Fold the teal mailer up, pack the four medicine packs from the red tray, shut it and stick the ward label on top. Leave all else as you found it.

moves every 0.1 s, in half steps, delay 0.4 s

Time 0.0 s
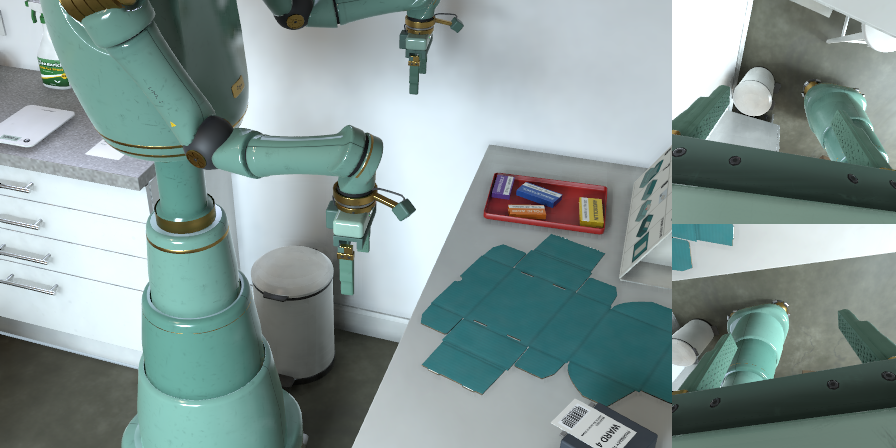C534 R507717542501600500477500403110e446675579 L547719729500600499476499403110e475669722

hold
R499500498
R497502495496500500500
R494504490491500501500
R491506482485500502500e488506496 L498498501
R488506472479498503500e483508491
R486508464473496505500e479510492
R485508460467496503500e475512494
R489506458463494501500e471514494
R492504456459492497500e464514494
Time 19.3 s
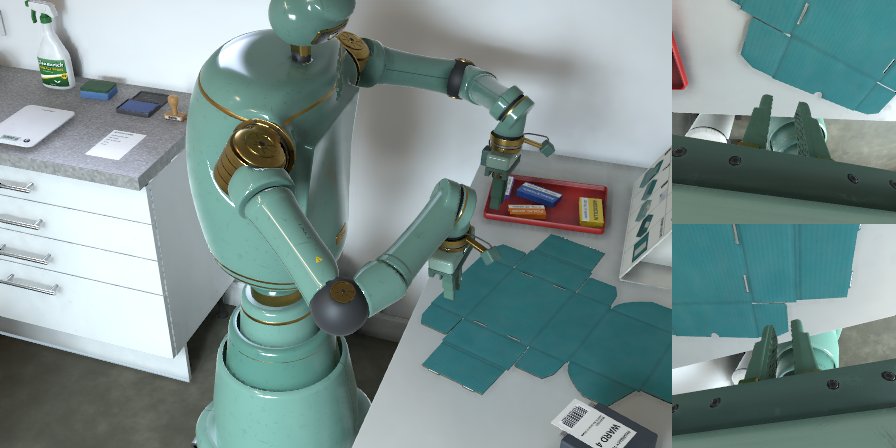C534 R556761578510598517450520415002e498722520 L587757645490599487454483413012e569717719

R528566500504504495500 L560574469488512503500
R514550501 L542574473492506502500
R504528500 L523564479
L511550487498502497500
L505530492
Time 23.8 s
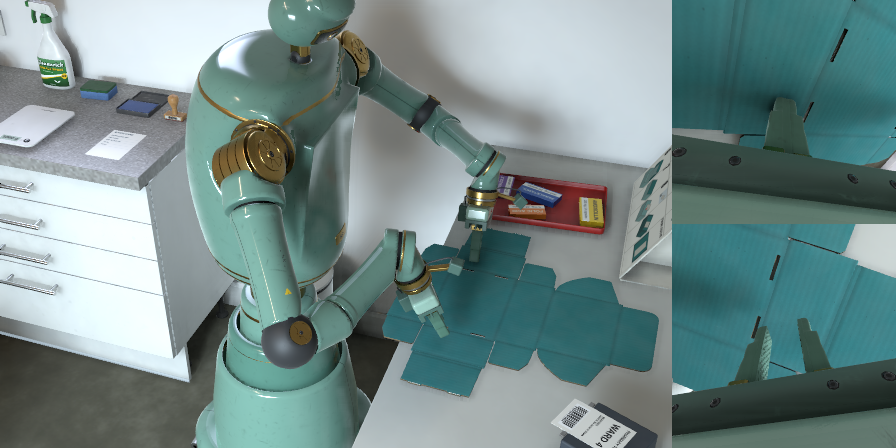C534 R548779581548587506524493403030e477737521 L572787643490594467472465410000e551738728

R466494529452462459500
R465492530453462461500
R462494530453460461500
R460496531452462459500e483498499
R458498535453464456500e489502502
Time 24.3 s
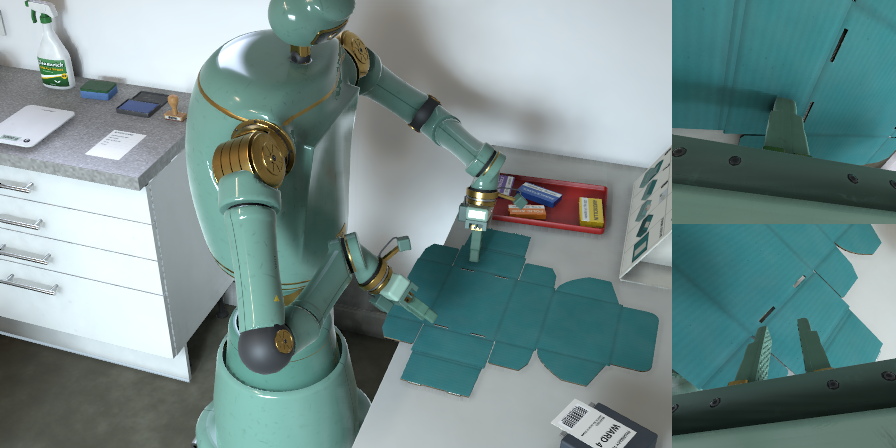C534 R541777587578563499543445428030e468740522 L572787643490594467472465410000e551738728

R445504545452472454500e486520520
R430510554452478452500e480538537
R428518555458484453500e482544548
R440526548466488459500e488542549
R466540532479494473500e496536544
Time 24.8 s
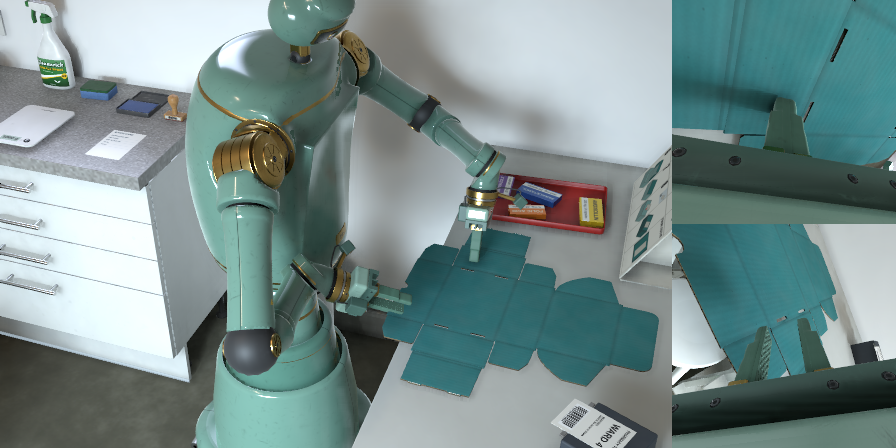C534 R530777596595530506530409473030e463742524 L572787643490594467472465410000e551738728

R494552517491498485500
R524540509496500493500
R545520508
R552506506
R552502506
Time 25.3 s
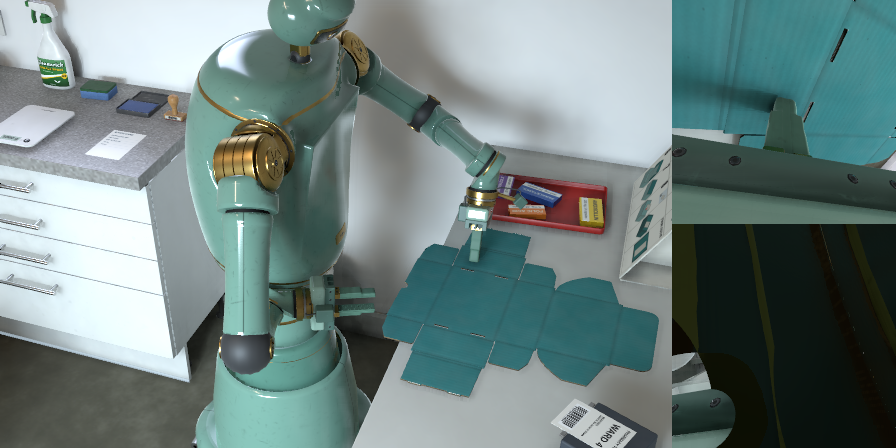C534 R517785606599501511501400499030e460752535 L572787643490594467472465410000e551738728

R551500504500500500500
R547498505500500500470
R527500502
R510500501
hold
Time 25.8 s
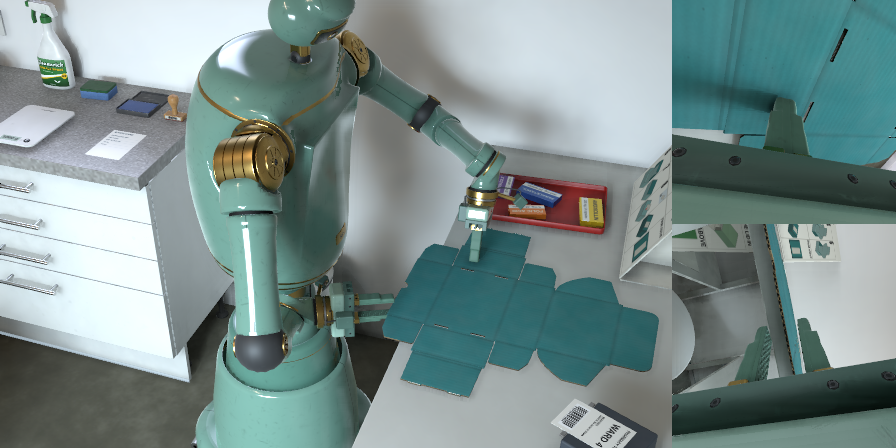C534 R530788608599500511500400500030e467754539 L572787643490594467472465410000e551738728

hold
hold
R503490498510500524500e506484478 L513488530516504495500
R505478497520500549500e507472461 L526470559532508488500
R507470496523502558500e505468457 L528466574542510484500
R508470498523502558500e508470463 L513474576543510486500
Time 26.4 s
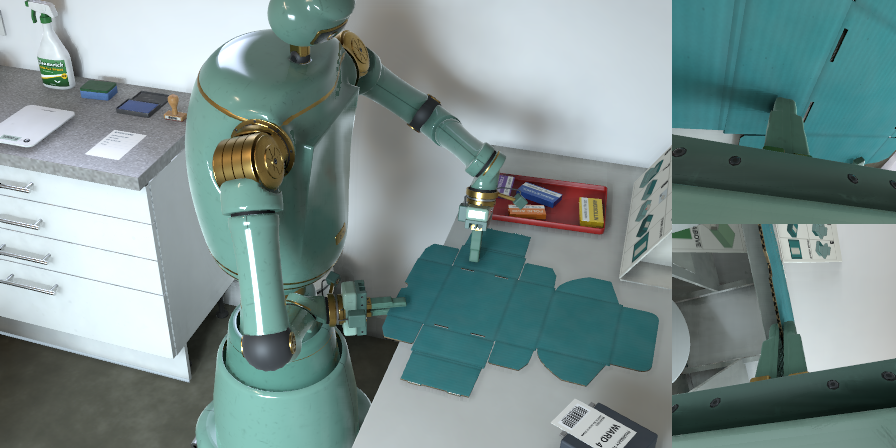C534 R533788608599500511500400500003e468754539 L572787643490594467472465410000e551738728

R511472496524500560500e515470467 L476482568532506490500
R513474495525500562500e526470470 L438486556516502495500
R515476493525500562500e540468474 L413488545506502499500
R516480492524500560500e554460473 L410490540
R521484492524500560500e563452474 L440494524
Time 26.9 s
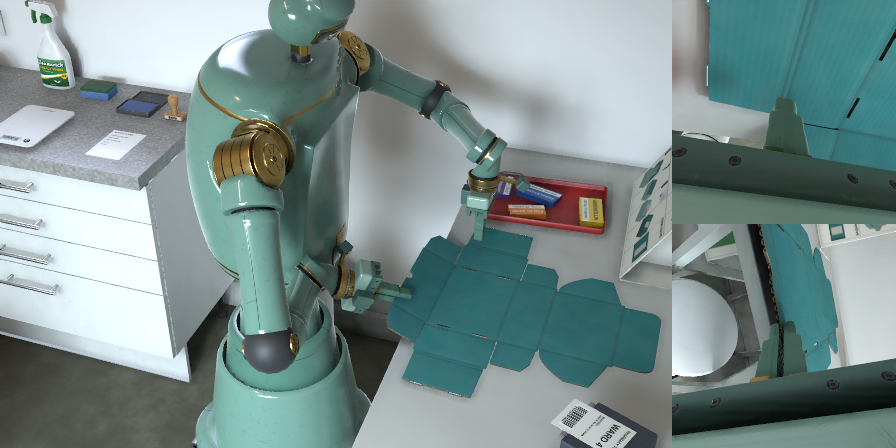C534 R536780607589544515546413481003e471746529 L574781660499600497464497407000e557728732

R523486491525502562500e566444474
R526488489525502562500 L497500502
R526490489523502558500 L497500495
R518492491515502537500 L485502467
L474502441
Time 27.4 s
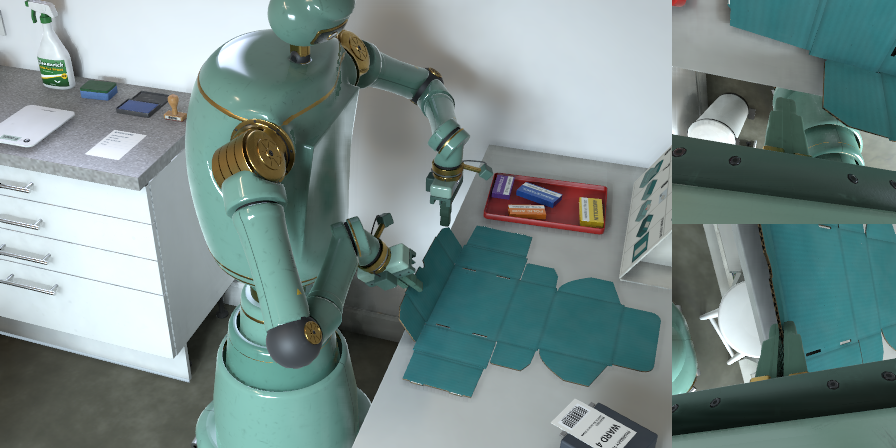C534 R540775606555579529583454467003e484735522 L558779667500600500463500407000e552726740

L480500451
L491500482
hold
hold
R502502499501500506500 L512500477
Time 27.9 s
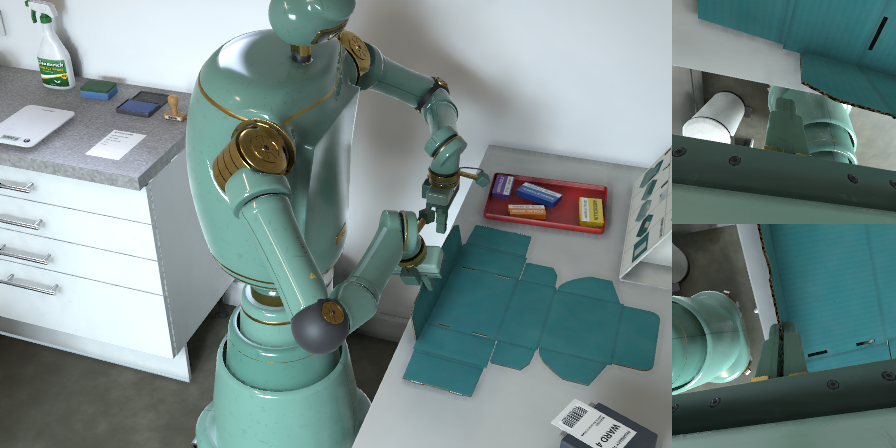C534 R544773604532587538591482464003e492727520 L554779659500600500463500407000e556730731

R503500498503500510500 L525498457
L540494458
L550490470
L551488469
L547490462e516502460
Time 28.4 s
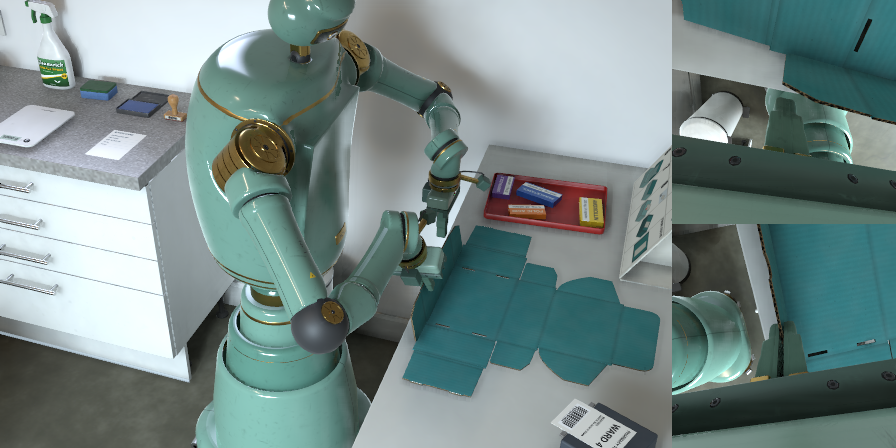C534 R544773604530587539592485464003e492727520 L557779654500600500463500407000e558731727

L536490451
L521492441
L502496438
L492494444
L497466479
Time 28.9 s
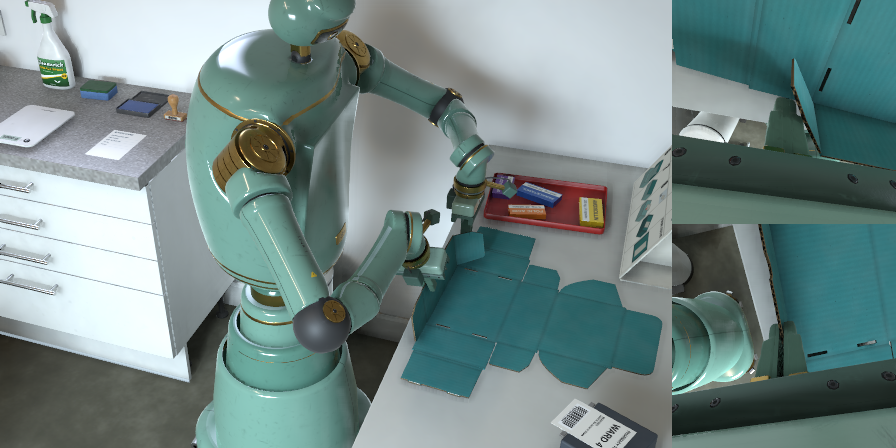C534 R545773604530587538591485462003e492727520 L569777645499600500463500407000e563730717

R497502502499498498500 L509432515497500499500
R490506506491500482500 L519416535489500504500e516454546
R480508510483500464500 L525414538481502511540e504464561
R476510510478498452500 L533416536468504521540e488478573
R477512509477498451500 L542420531455506529536e476490577
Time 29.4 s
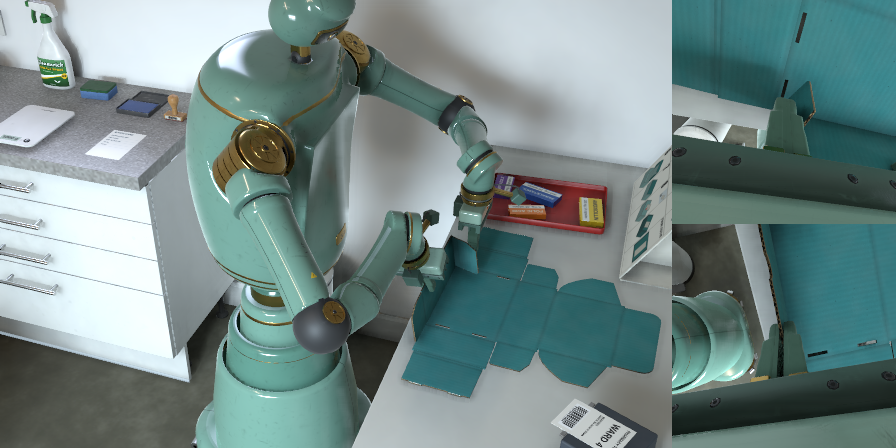C534 R544773604530587539592485463003e492727520 L570770636500600500462500407000e568726708

R477514509477500451500 L547428528446506535500e469502570
R477516509480500451500 L548436525441506538500e469510553
R475514505485500451500 L542452519438506537500e468522536
R473510505491500450500 L531470512438508537500e469534518
R466504506497500448500 L517492506440508536500e472544503
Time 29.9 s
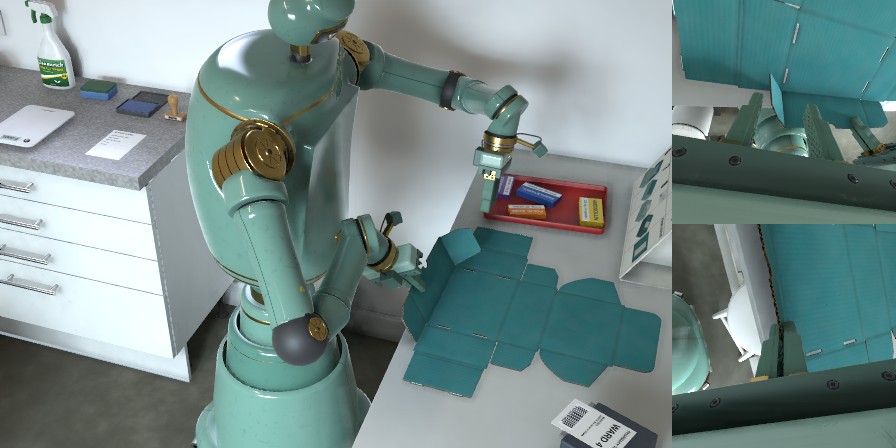C534 R539776606564573525576443469003e480739524 L579749645480593469463464415045e565721726

R458502509501498451500 L510506501443506534500
R442498509506492464500 L504508500464502522500
R430494507509486476500e461482481 L502504499485500509500
R430486500517482485500e471464466 L500500500
R439480492526480489500
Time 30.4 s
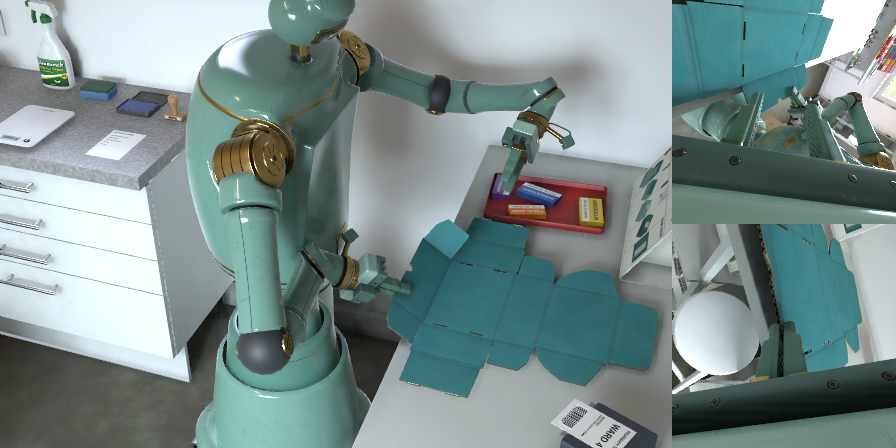C534 R532778608590539521543414473003e465745527 L587743647452553430479416450045e558729729

R461472486538486489500
R484468484545494489500 L498500501
R496478489531498493500
R500490496512500497500
hold
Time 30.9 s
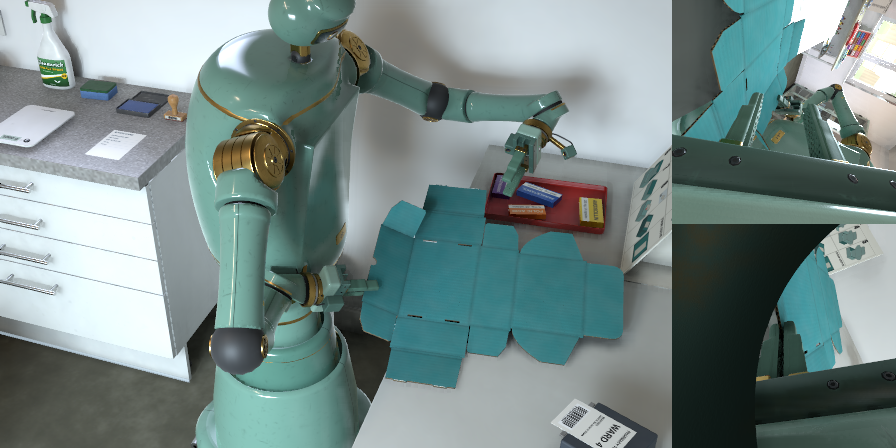C534 R516774607590519539535414462003e457736519 L587743647450546427482412456045e557731729

hold
L500518496499502505500
L499536491498502513485
L498540480499506514500
L494534471503512512500
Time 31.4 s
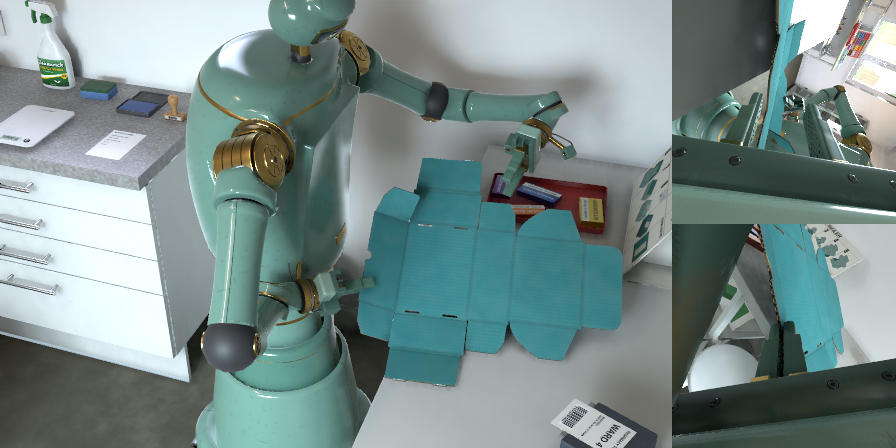C534 R516771605590511542533420451003e456734517 L587743647450546427482412456045e557731729

L490528464503520512500
L490520464503522510500
L493510476503514505500
hold
hold
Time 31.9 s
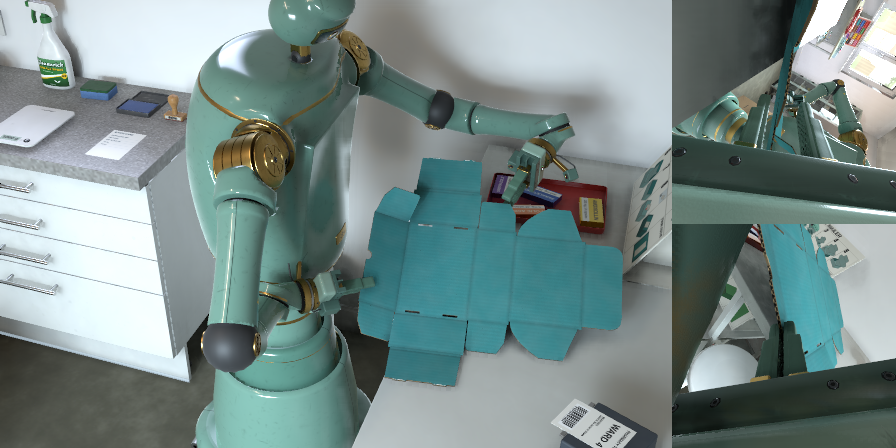C534 R516771605590511542533419451003e456734517 L586752642438540432489410457030e560733719

R500500500 L500500500500500500470
L500500500
hold
hold
hold
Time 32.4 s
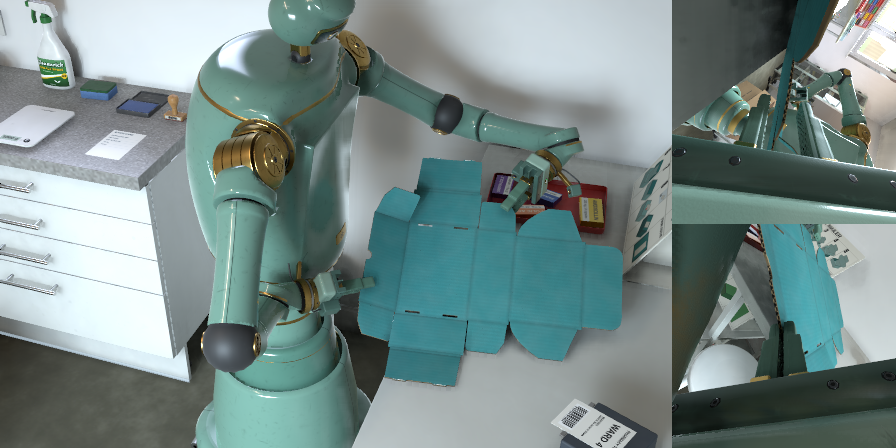C534 R516771605590511542533419451003e456734517 L585753639433539437488410457028e562732715

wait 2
R500498500e474504506
Re453504512
Re450504514
Re453504514
Re454506516
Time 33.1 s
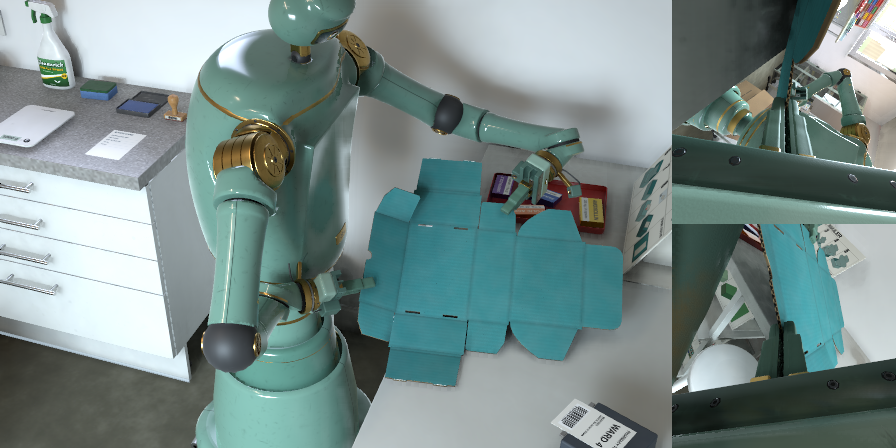C534 R516771605590511542533419451003e454734518 L585753639433539437489410457002e562732715

R498500501500502500500e455506518 L498502501501500497500
R499510505486502504500e464510522 L500524507510500489500
R502522511472504508500 L500550516522502478500
R504530514464506510500 L500566516525500468500
R505530513461506509500 L498566513523500461500e476522514
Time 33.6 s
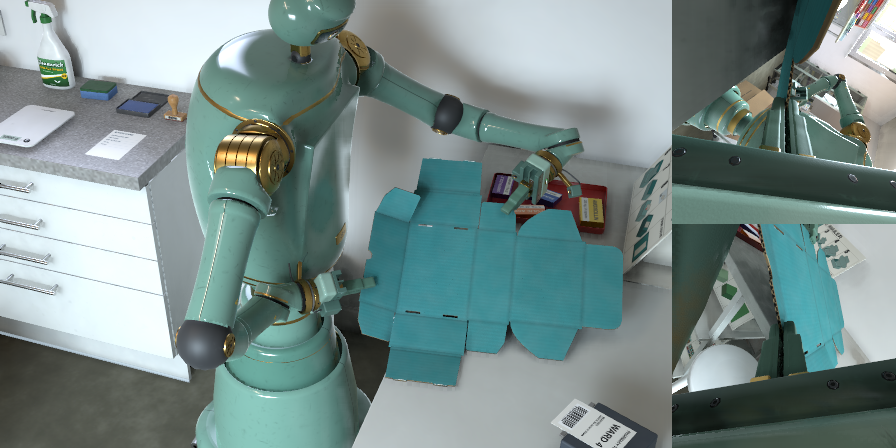C534 R516771605590511542533419451003e442735521 L585753639433539437489410457002e562732715

R508528514463508508500 L496564509515498456500
R510526513467510508500 L496560505510496454500
R522518506476512510500 L506546494510494454500
R539508495487512513500 L520524483513492455500
R555498486497514514500 L535506472515492456500
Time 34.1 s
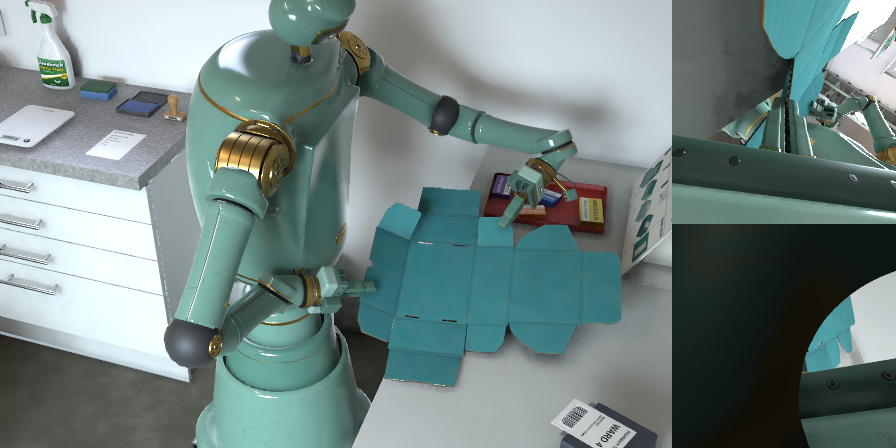C534 R517777608589529535538411475003e439741527 L585767641445564446468425443002e558736718

R566496482504514519500 L542496465517492457500e508506470
R569492479508514525500 L541494464518490459500e507508465
R569488479512514532500 L538496466516488460500
R560486480514512536500e568514501 L526500473513490467500
R551486484518510538500e572508499 L516502481510492473500
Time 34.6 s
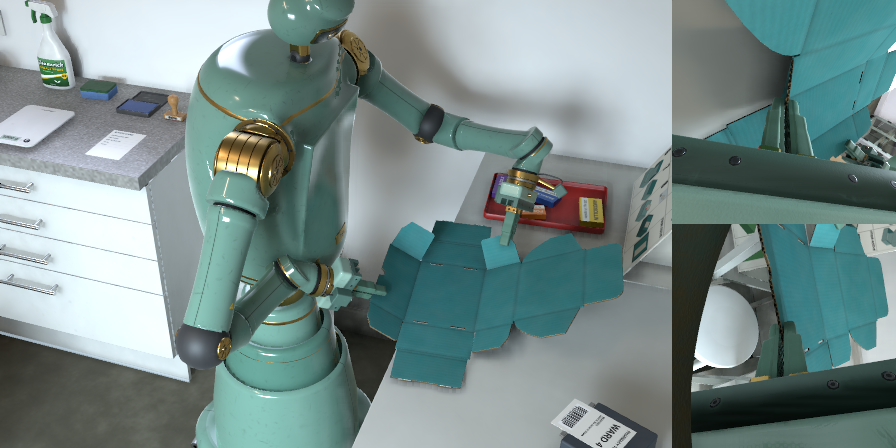C534 R525780608587545523548414486003e444748533 L590774638479585452448449432003e555740716

R545488485519510540500e572502499 L509504488508492479500
R544488488519510540500 L507506489508492479500
R545490485520512542500 L506508487508490479500
R545492485519512540500 L506508487507490477500
R545494485519512540500 L502510487509486472500
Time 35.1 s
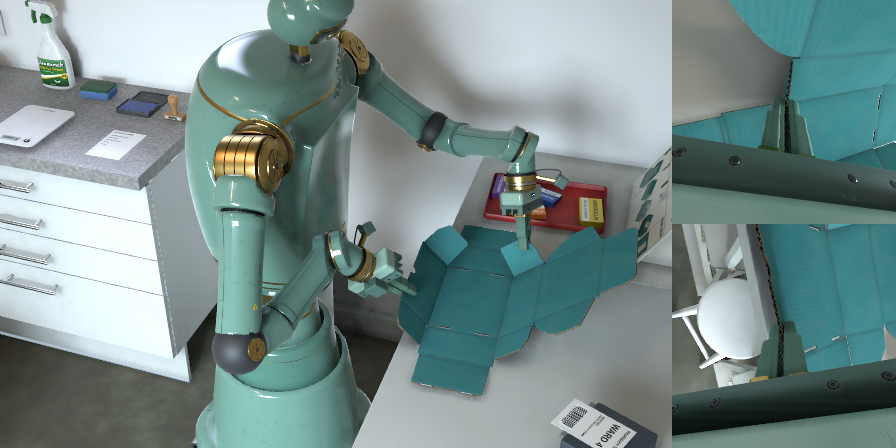C534 R538776605569568524572436475003e462750532 L598772631511591460444473422003e555742711

R542496484520514537500 L497512488508480467500
R538498486517514532500 L493516488504480465500
R536500486514512527500 L492520491501482462500
R529502490509510518500 L489524497495486461500
R522502489505510509500 L488528503491492461500
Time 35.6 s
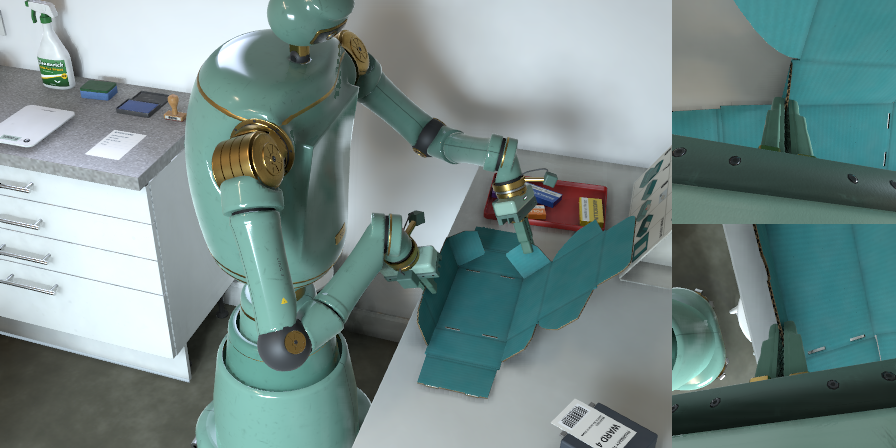C534 R548773603539585534590473465003e481746531 L599771627537587468451489414003e551747708

R517502490503510505500 L487532505489496462500
R517502490502508503500 L490532506487496463500
L494528506494498478500
R508502493501506502500
L505516501504498502500
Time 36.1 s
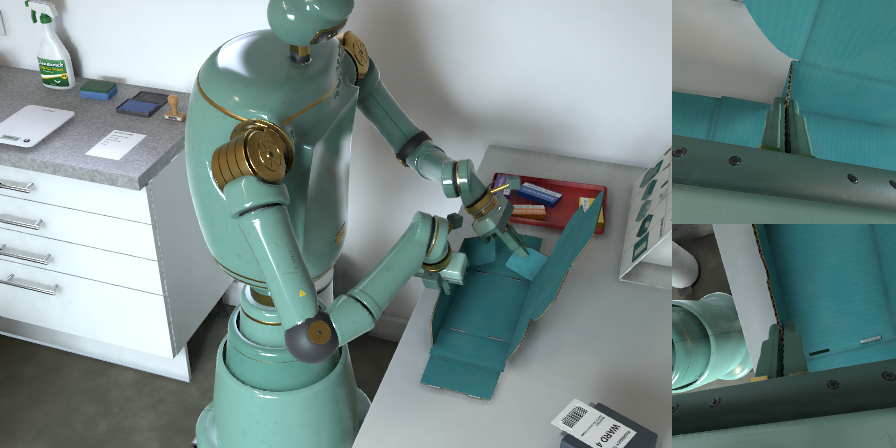C534 R553773601524588540591493460003e489743531 L596772626571564470461499408003e541753713

L505516501
R504502495
R504502495500506500532
hold
hold
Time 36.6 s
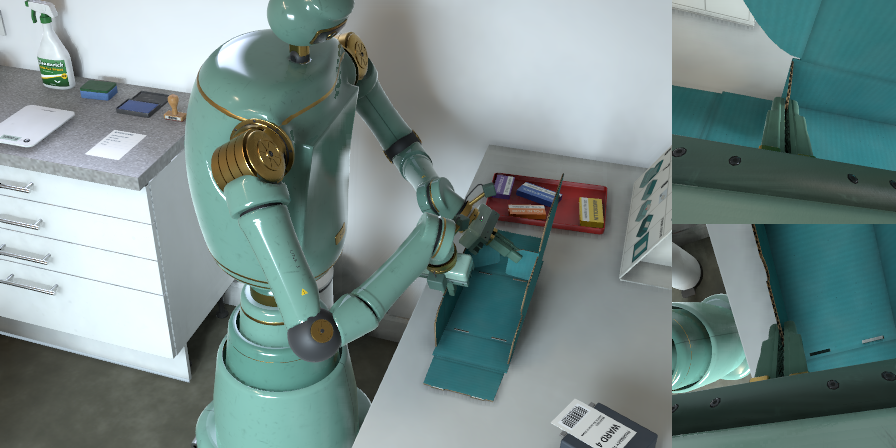C534 R555773600523588541591495460003e489742531 L594774626580551467462499407002e538754715

hold
R501502495
R487510463509496499500
R473520428521492499500
R466530408526492501500
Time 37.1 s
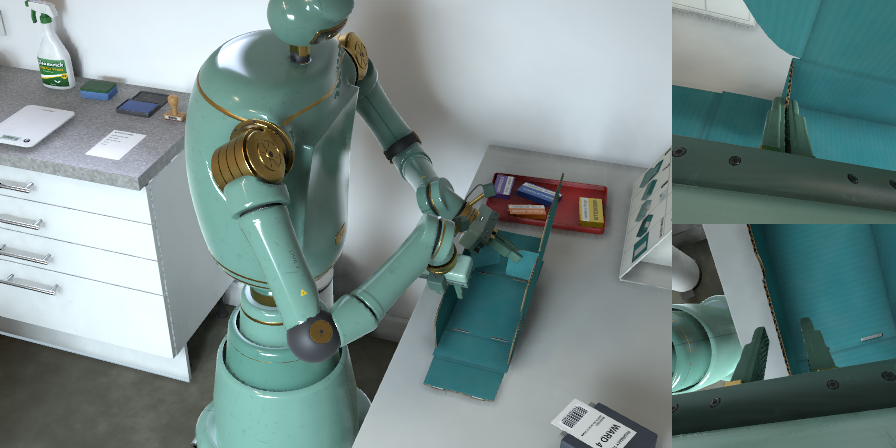C534 R555773600524588541591495458035e489742531 L594774626580551467462499407002e538754715

R469536414523494503500
R492534432512496504500
R518528452500498504500
R546514475484500505500
R562504495470500504500
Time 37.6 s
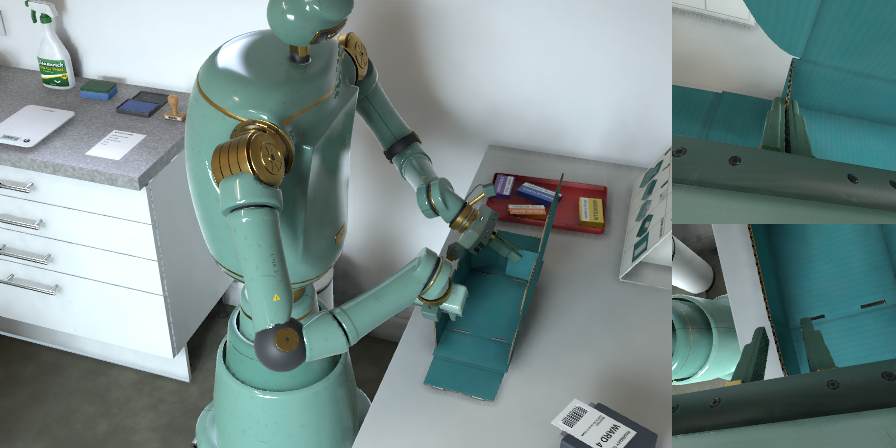C534 R549779583521581555593502462035e472739522 L594774626580551467462500407002e538754715

R567496518465500504500e592502533
R561494540467500508500
R549494559471502510500
R538496568475502513500
R524498574475500517500
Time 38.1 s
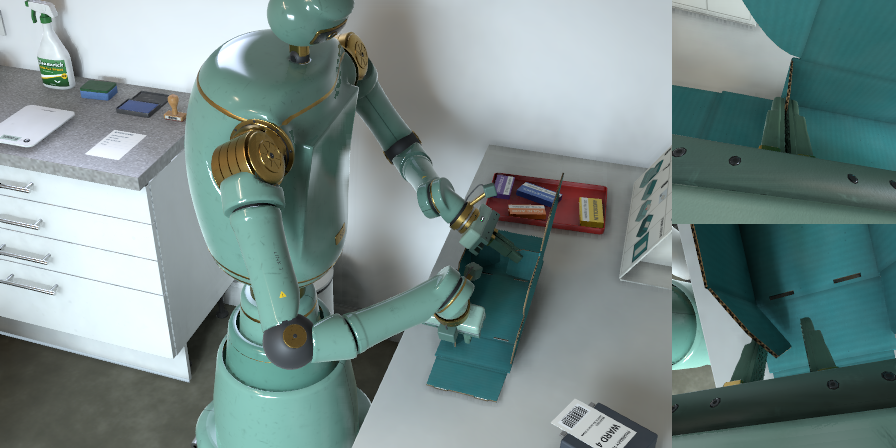C534 R560782578517589542593500463036e484738525 L594774626580551468463500407002e538754715

R513498576477500521500
R505498551485500514500
R502498520495502503465
R511496491497520483500
R525490476497540464500
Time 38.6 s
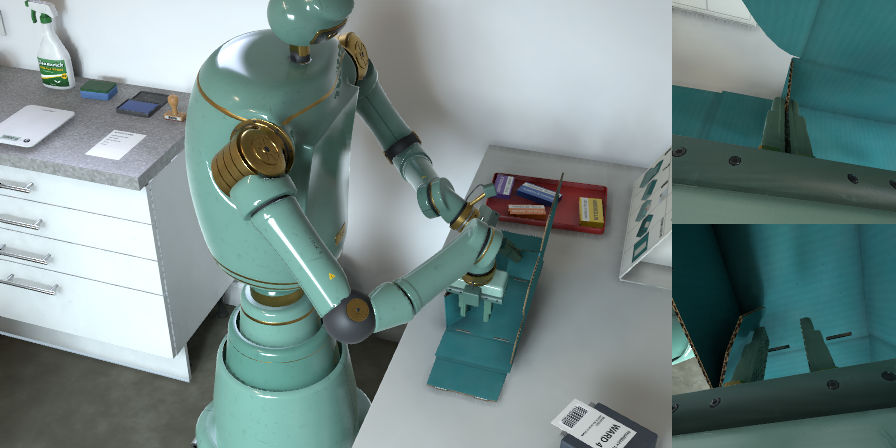C534 R567781595504598520593504463035e508735540 L594774626580551468463500407002e538754715

R523492461505552462500e437530468
R515494447518558468500
R508498435528562476500
R503500431533560485500
R496504430540554501500
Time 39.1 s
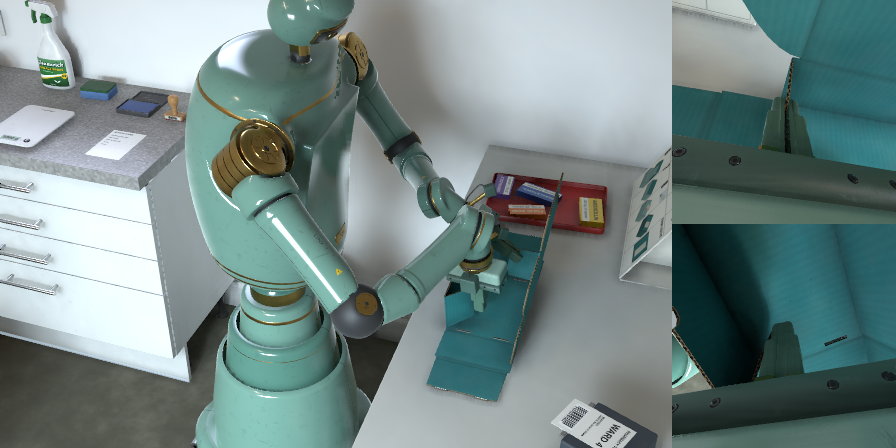C534 R571780593524596515581488442000e504738538 L594774626580551468463500407002e538754715

R492504432547548516500
R490506433552544525500
R489506434555540530500
R490508436556536532500
R495508438556536532500
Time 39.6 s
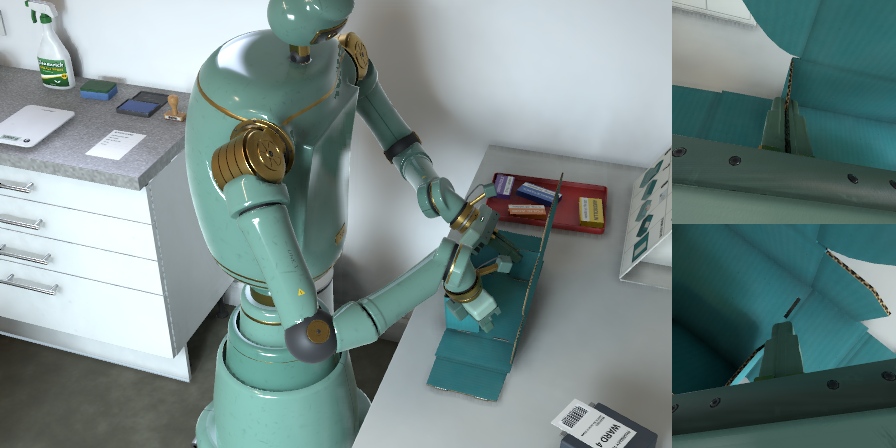C534 R571780576539588527540510409000e486740527 L594774626580551468463500407002e538754715

R513508441555536533500
R534508444553534534500
R557508463546528531500
R572508485537520527500
R565506519523512514500
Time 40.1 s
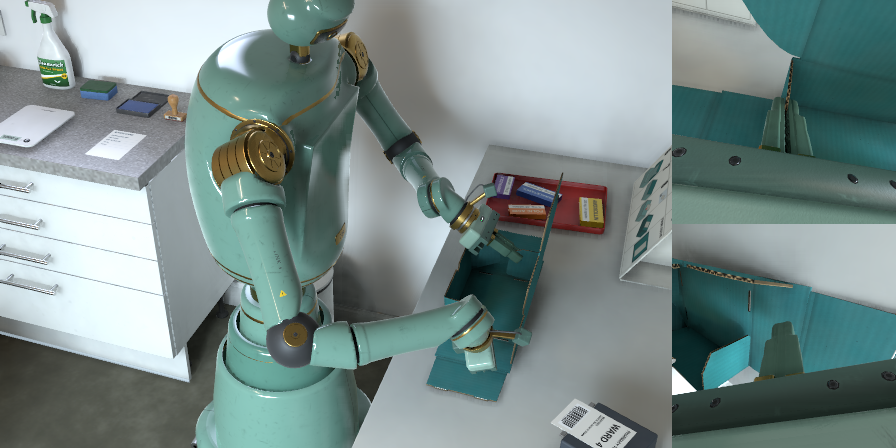C534 R570782559529576557498561421000e482736522 L594774626580551468463500407002e538754715

R545504548508504502500
R505504555494502483500
R471504550483500464500
R452502548467502457500
R452500559456504461500e392534488
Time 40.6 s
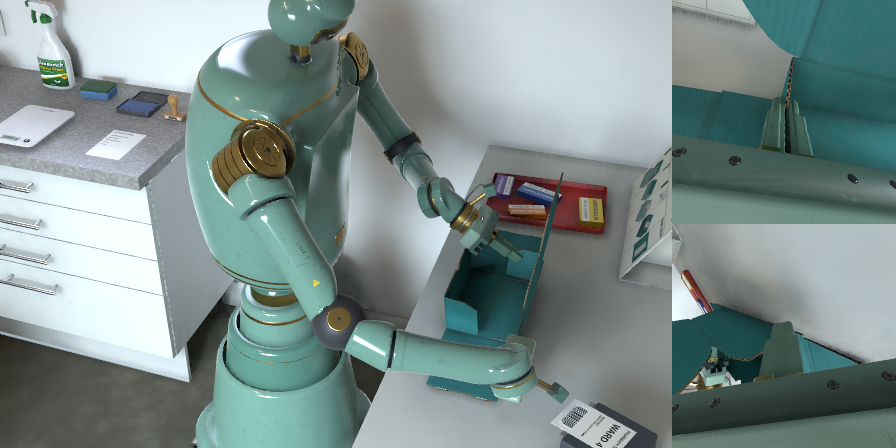C534 R585783559526563573474578443000e501735532 L594774626580551468463500407002e538754715

R467498569447510478500e440522501
R484494575440516494500e495518519
R509492574440522505500e551522546
R531492568443526511500
R549492559449526512500
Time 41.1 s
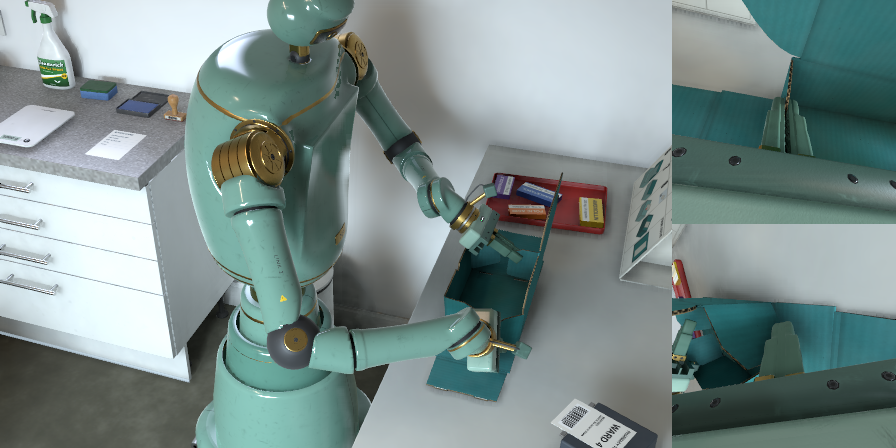C534 R575783573548571551493562422000e478744528 L594774626579551468462500407002e538754715

R557492548455522511500
R541496529472514508500
R518498510
hold
R502500499498500501500
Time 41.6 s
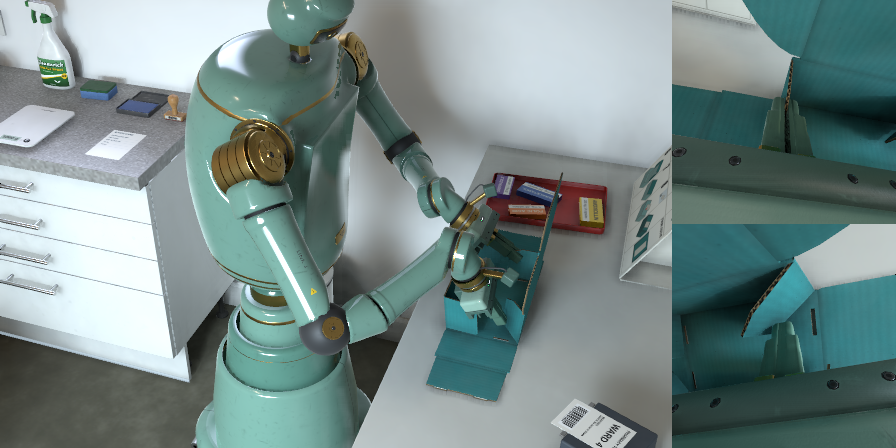C534 R583782589548588502472518406000e499748547 L594774626579552468463500407002e538754715

hold
hold
R502500499
hold
R503500498
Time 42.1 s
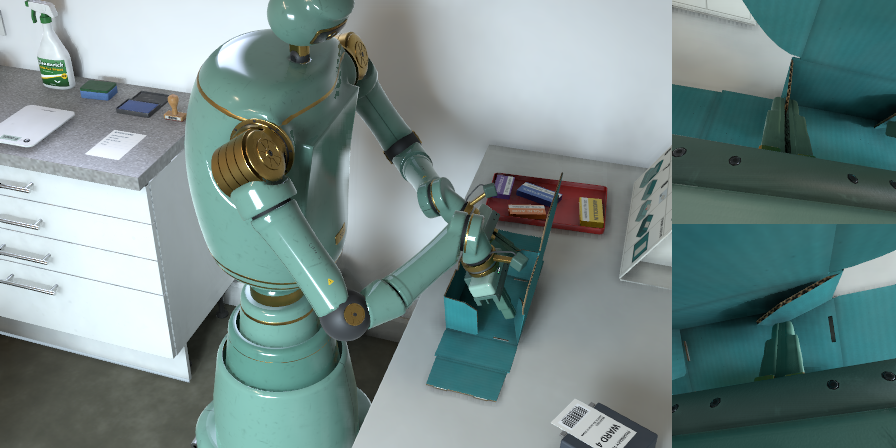C534 R585781591547588496469512406000e502748551 L594774626579552468463500407002e538754715

hold
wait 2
R478462506510498513500
R454424509519498524500
R445416493523496526500e508478470
R445432470523496523500
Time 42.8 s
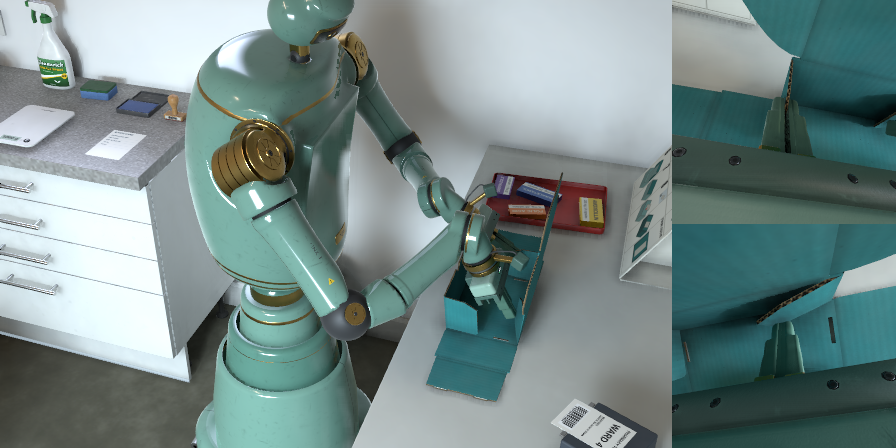C534 R585781591547588496469512406000e502747551 L594774626579552468463500407002e538754715

R445456440525496518500
R445478419525496515500
R444496406525496511500e424492431
R446504402526498508500e415496444
R449510400527498507500e414496454
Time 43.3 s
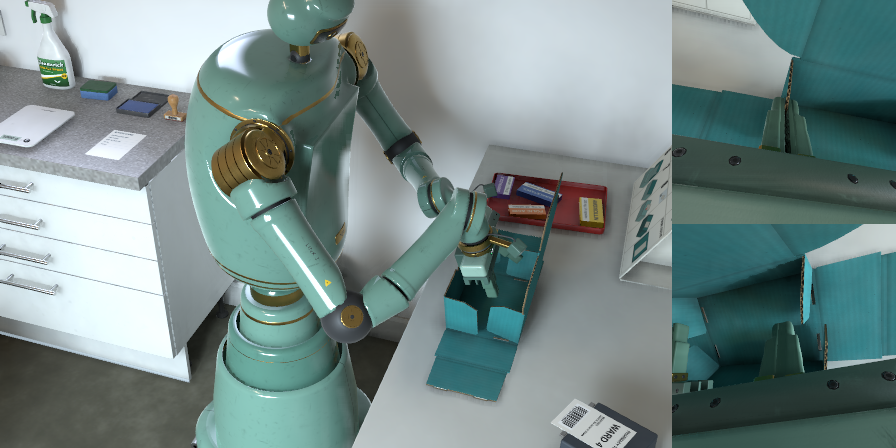C534 R572764585529594515469524408000e501743541 L594774626579552468463500407002e538754715

R453516398529498506500e418492460
R455524401528498504500e427494471
R458532406527498502500e438498481
R461548416525498499500e449508496 L504514502497500502500
R470562430520500498500e461516509 L505514504491500505500
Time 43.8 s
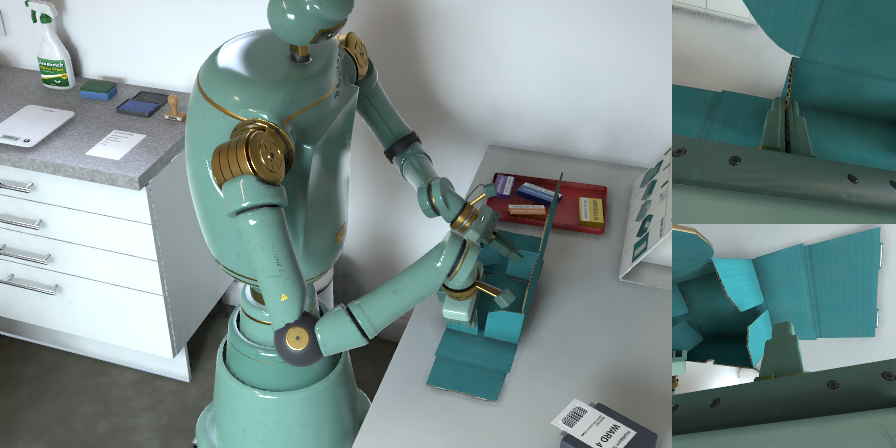C534 R558765559522590538469543415000e480741526 L594774626579552468463500407002e538754715

R479576454512500497500e479526524 L506514506490500506500
R490580480508500498500 L506514506490500506500
R509548518505500497500
R522506548503500498500
R526468555508500498500 L502514499504498500500
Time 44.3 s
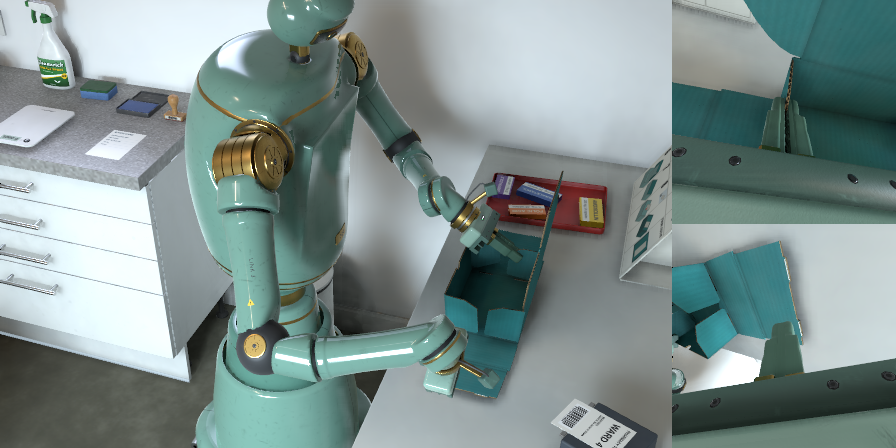C534 R549778539522580556470560426000e468744526 L594774627578552465463494407002e538753717

R522446548513500495500 L502514496508500498500
R523432549516500492500e509498499 L498514492508500498500
R523428549515500493500e513498499 L499514494508500498500
R526432555510500497500e521496499 L499514494
R527440561 L500512496503500501500
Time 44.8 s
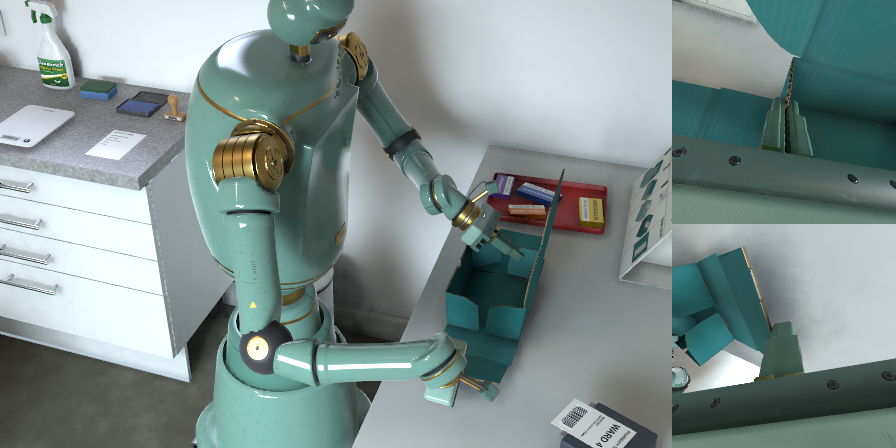C534 R553778548525574562473567431000e469747529 L595774627579552466463496407002e538753717

R532448569500500500500
R533460574495500503500
R534474575489500504500e554498517
R533486574484500508514e562498521
R529502564470500513508e570486516
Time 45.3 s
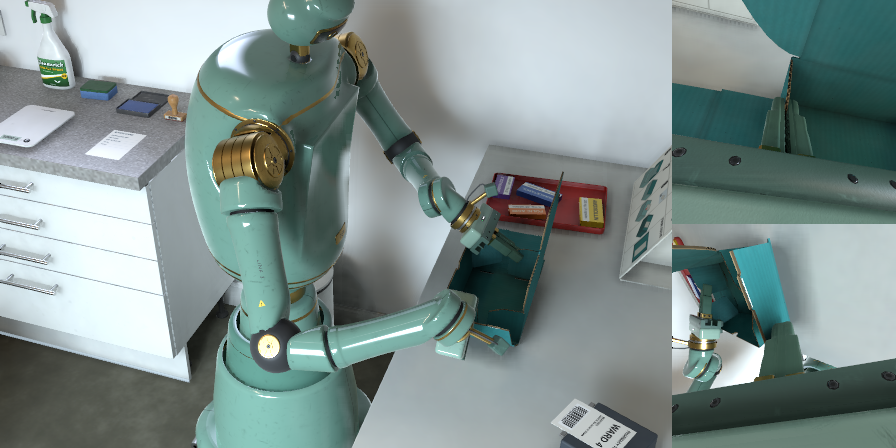C534 R559761563527570566474572435000e476745529 L595774627579552469463500407002e538754715

R523514549459500517535e573472510
R516526530456500517500e567472511
R509534515464500514540
R505540513489500504533
R508538516510500494491
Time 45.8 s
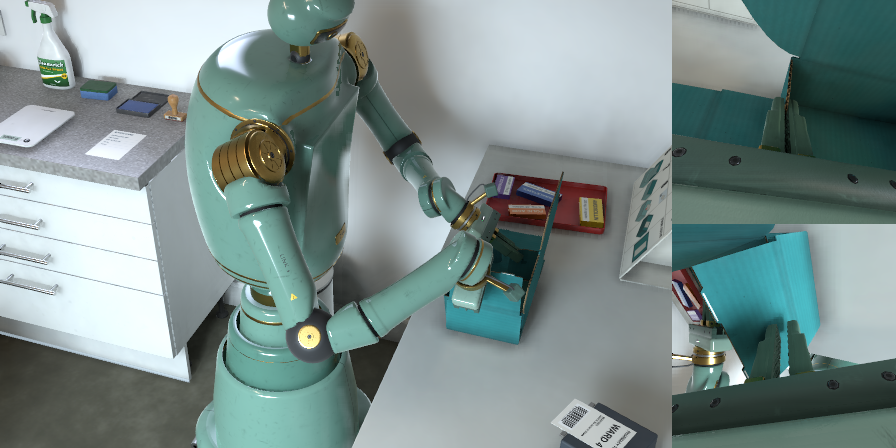C534 R566759581519585549468553421023e492742533 L595774627580552469463500407002e538754715

R511534514511502491500
R516532511498504492492
R519534505474506492500
R521538497454508493496e520508530
R525542487449510489500
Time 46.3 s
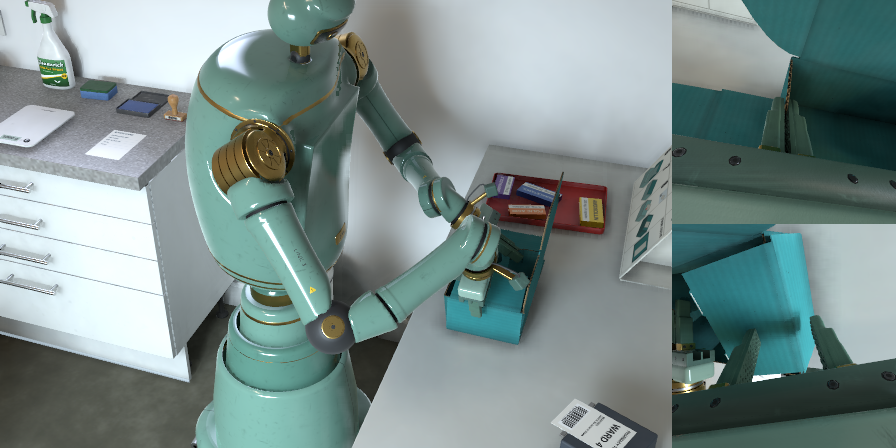C534 R568768585518590541467544417054e495744537 L595774627580552469463500407002e538754715

R525546483452510482488
R522546478455506480500
R518542480461504481468
R512526477469502488500
R502516480482502497500 L496512493
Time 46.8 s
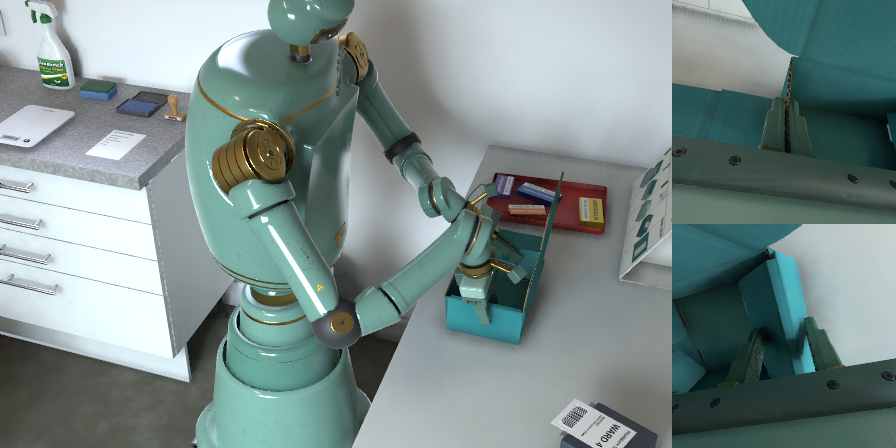C534 R574777584530595507464518409032e498747545 L595774627579552469463500407003e538754715

R501516483492502502500
hold
hold
R503514486 L497512495500502500520
R503512486 L493508497501504502500
